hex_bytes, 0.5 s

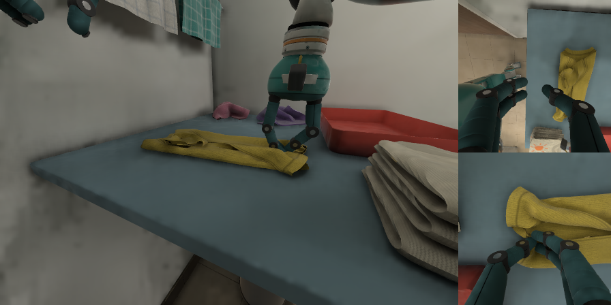R 104 104 268, -3 100 2, -94 -3 34, 0, tips 0 -5 145, 12 3 146, -12 6 146. L -179 -72 196, 0 100 1, 41 -1 91, 23, tips 0 21 146, 12 -19 147, -12 -19 147. Base. Head 17 23. Camera 123, 0 39 92, 100 0 0

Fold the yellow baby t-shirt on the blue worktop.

7F98CC63D889800808FFF800800800800800800800800800800800800800800800D1F800800800800800800800800800800800800800800
